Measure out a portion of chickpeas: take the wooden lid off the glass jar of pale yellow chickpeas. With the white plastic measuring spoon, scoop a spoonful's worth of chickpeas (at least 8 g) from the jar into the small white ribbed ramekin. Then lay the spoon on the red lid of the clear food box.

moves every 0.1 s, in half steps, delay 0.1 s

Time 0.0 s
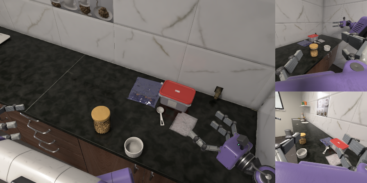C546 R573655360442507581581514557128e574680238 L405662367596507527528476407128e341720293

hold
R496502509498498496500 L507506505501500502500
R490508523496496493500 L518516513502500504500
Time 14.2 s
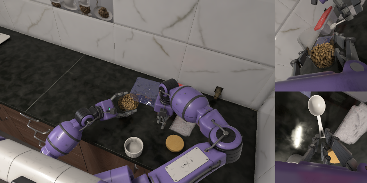C546 R547719409500600501596500472014e582643333 L503708428578523558534562430088e401723334

R463444463497486499500 L499498498527500513500
R460446462498484501500 L499498498527500513500
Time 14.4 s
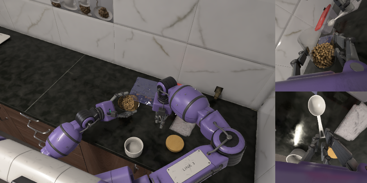C546 R543713405501600501597500477014e583644331 L503708428577520561531571437088e400724333

R457450461498482501500 L500496500527500513500
R454452459498482501500 L500498500527500513500
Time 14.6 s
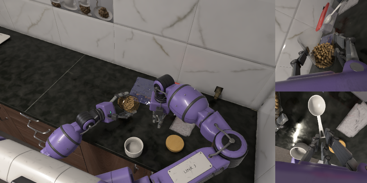C546 R539707401500600501599500483014e584644330 L503708427576518563527579445088e399724333

R449458461498482501500 L499496498527500513500
R445468468498482501500e494490510 L497498499524500512500
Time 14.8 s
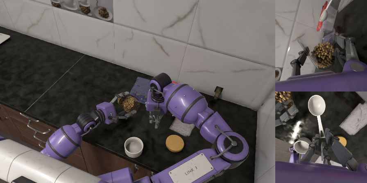C546 R534702397500600501599500490014e584645329 L503708428575515564523585453088e398725333

R444478475498482501500 L500498500518500509500
R448488482498482501500 L500498500512500505500
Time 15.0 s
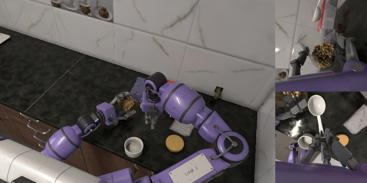C546 R528698393500600501600500497014e584644330 L503708427574513566519590462088e398725332

R461494489498488501500
R474498493500492500500
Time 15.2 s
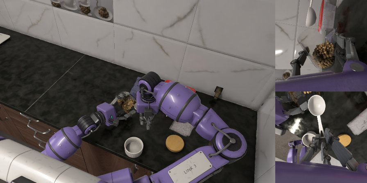C546 R522696391500600500600500504014e582643332 L503708428574511566517592466088e397725332

R487498497
hold
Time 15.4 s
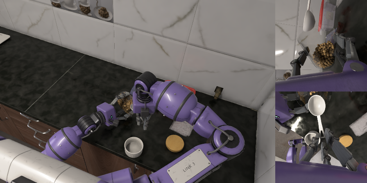C546 R519696391500600500600500507014e581642334 L503708428574511566517593466088e397725332

hold
hold
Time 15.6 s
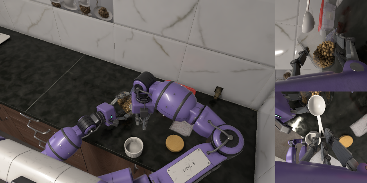C546 R519696391500600500600500507014e581642334 L503708428574511566517593466088e397725332

hold
hold
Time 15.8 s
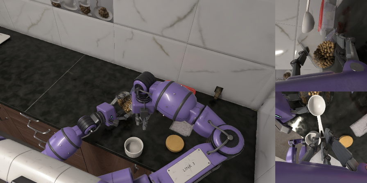C546 R519696391500600500600500507014e581642334 L503708428574511566517593466088e397725332

hold
hold
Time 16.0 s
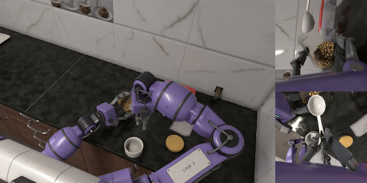C546 R519696391500600500600500507014e581642334 L503708428574511566517593466088e397725332

R496504509
R489506519
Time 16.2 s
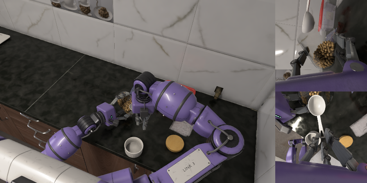C546 R519696391500600500600500507014e581642334 L503708428574511566517593466088e397725332

R482508532
R480510540
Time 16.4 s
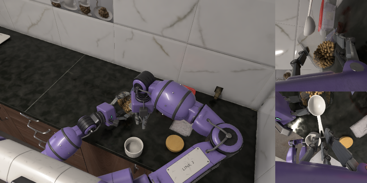C546 R518697393500600500600500507014e580641336 L503708428574511566517593466088e397725332

R482506534
R488498524505500502500
